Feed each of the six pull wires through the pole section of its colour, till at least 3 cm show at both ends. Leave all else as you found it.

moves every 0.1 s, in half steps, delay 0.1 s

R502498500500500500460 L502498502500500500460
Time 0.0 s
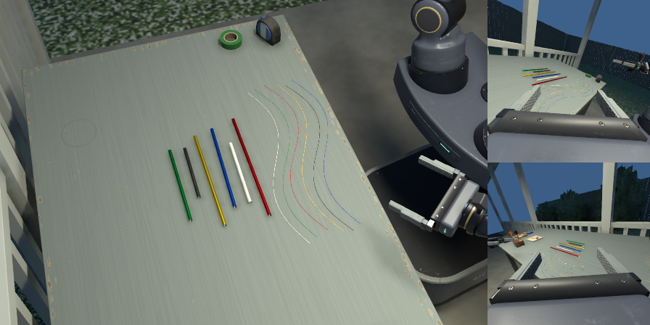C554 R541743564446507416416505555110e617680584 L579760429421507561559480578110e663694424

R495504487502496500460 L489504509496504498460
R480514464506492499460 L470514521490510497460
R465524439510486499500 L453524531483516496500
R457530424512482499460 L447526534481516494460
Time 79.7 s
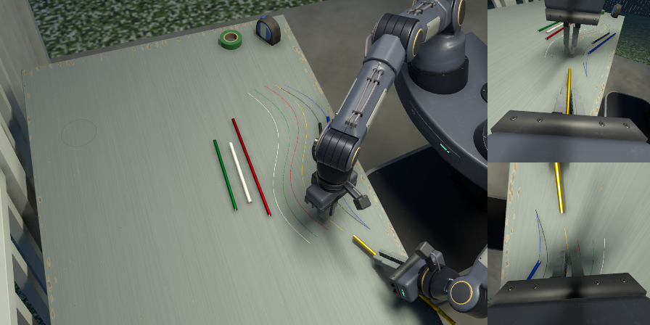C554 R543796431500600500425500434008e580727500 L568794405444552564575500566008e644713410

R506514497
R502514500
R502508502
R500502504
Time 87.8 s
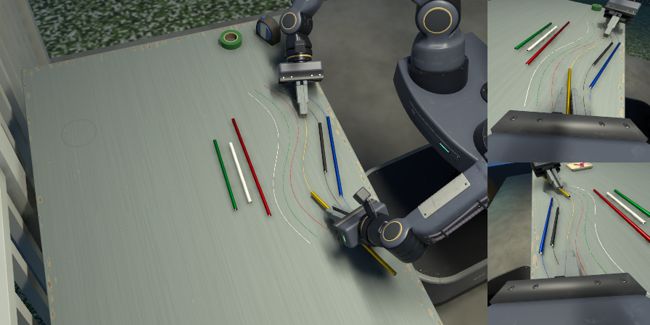C554 R534797506507555417400500491000e566707595 L544794435455558568583500555008e628712419

L471500531500540500500
L473498533502540502500
L475500533502538502500
L478500537504540502500
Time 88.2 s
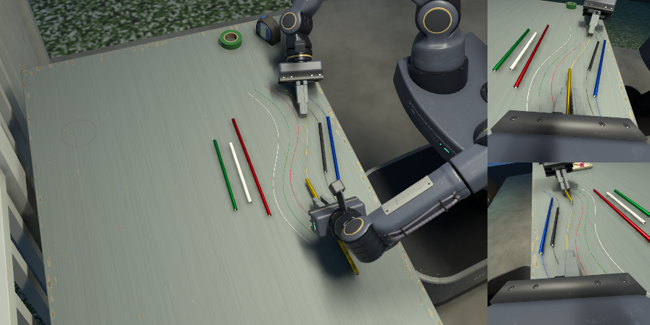C554 R534797506507555417400500492000e566707595 L538794441476558578595500530008e616721421

L479502543504540502500
L482502556506540499500
L486502570508536499500
L497502587506526499500
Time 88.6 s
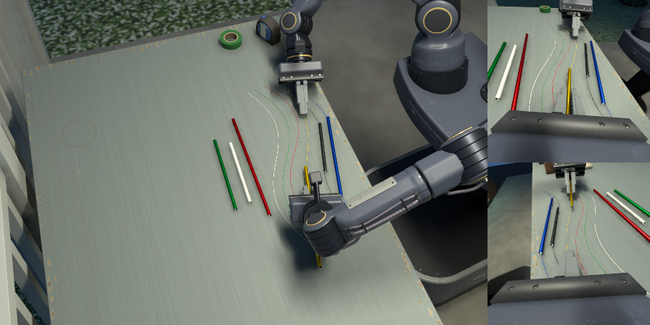C554 R534797506507555417400500492000e566707595 L533794450499555583600500501008e603735426

L509502600504514502500
L517498605502496502500
L523498596502480500500
R502502500 L523498580500476500500
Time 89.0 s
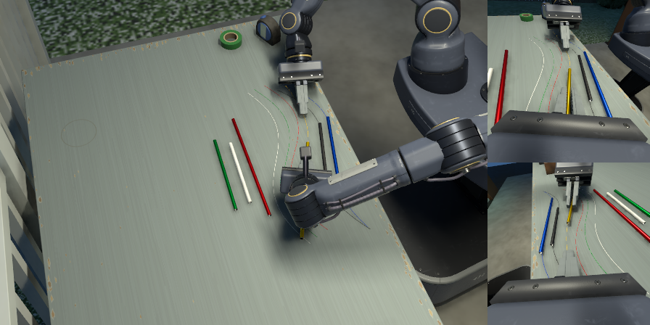C554 R534797507507555417400500491000e566707595 L534795469508552585600500490008e600733432

L517502561500480500500
L509506541500484500500
L505510530500488500504
L504506516
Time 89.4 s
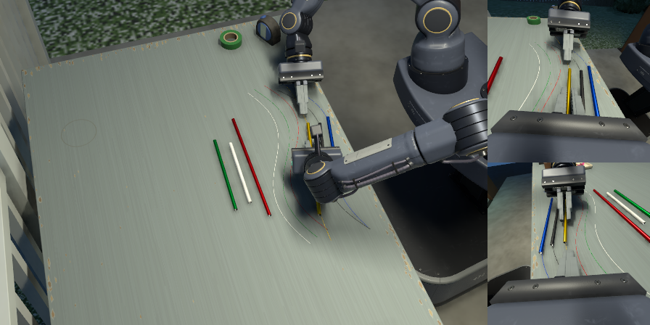C554 R534797506507555417400500492000e566707595 L537796483496552585600500505008e605722433

L505504508
hold
hold
hold
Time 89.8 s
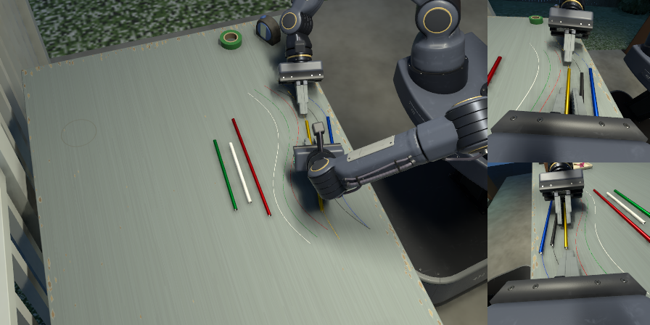C554 R534797506507555417400500492000e566707595 L537797485494552585600500507012e606721434

R500484500 L500476500
R498466498500500500509 L492452501500498500505
R491448491 L462450502498494500500
R484446484 L430470504498488500500
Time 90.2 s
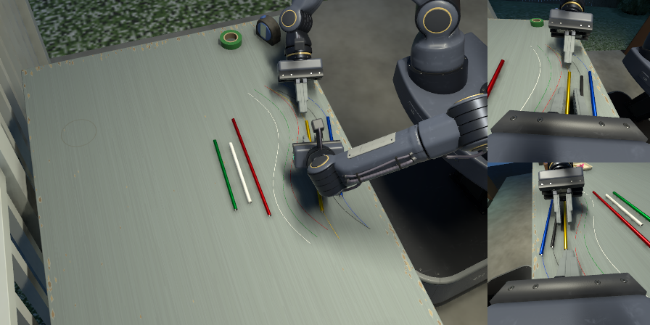C554 R534794506507555417400500492000e568705594 L537792485493552585600500508017e607719434

R482450482 L404486506498484500500
R486462483498500500500 L392494506498480500500
R493478491 L390498506498480500500
L388500504498478500500
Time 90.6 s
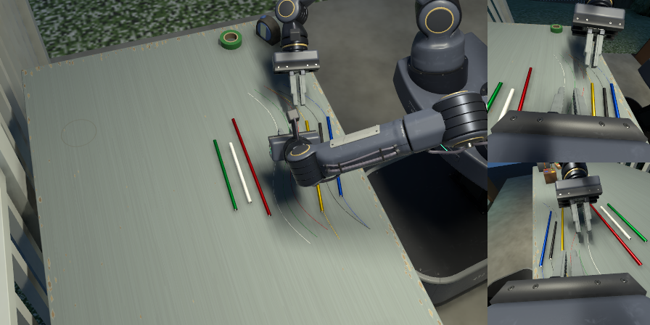C554 R530784503507555417400500492008e571701592 L519788486485554583598500518017e599725440

L396502505498480500500
L410506504498482502500
L444520502
L476530501500494502500
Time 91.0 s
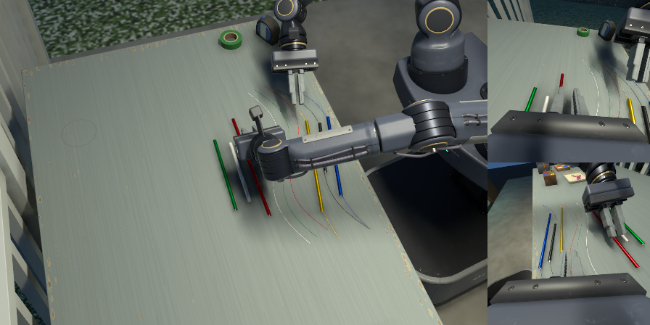C554 R530783503507554416400500492008e571701591 L497789488475555580595500530017e589741450

L496524498
hold
hold
L504498500
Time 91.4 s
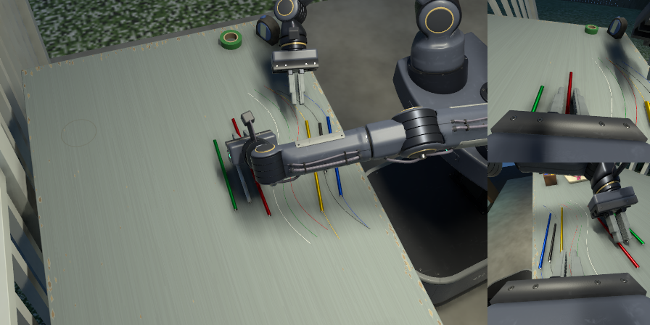C554 R530783503507554416400500492008e571701591 L494793488472555579594500533017e587748452

hold
hold
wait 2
L504498498
L506498497
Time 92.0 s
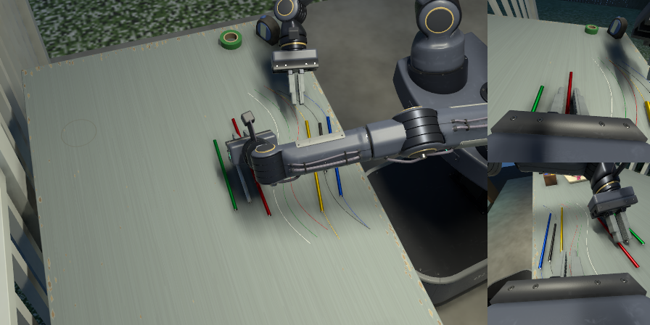C554 R530783503507554416400500492008e571701592 L494793488472555579594500533017e587748451

hold
hold
hold
L504508500
L504516502
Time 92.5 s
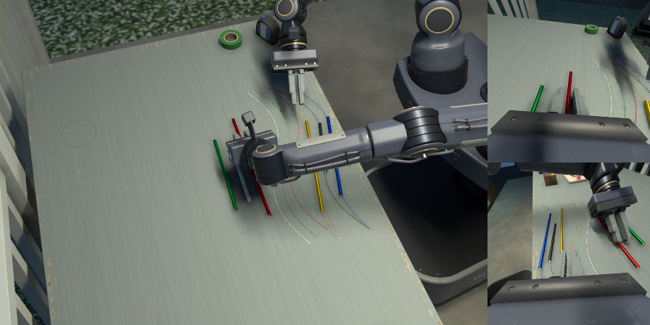C554 R530783503507554416400500492008e571701592 L494793487472555579594500533017e587747451

L504520502
L504516500500502500500
L504510498
hold
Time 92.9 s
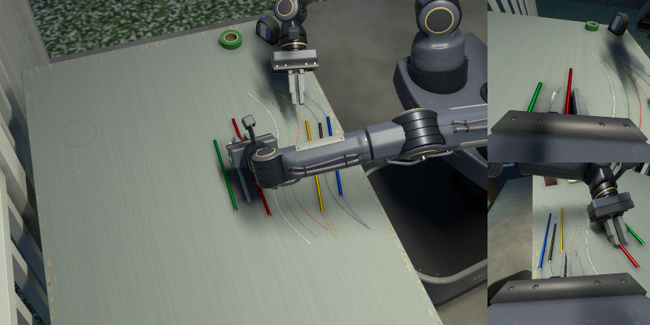C554 R530783503507554416400500492008e571701592 L494797488473554579595500532017e587749451

hold
L504504500498500500497
hold
hold
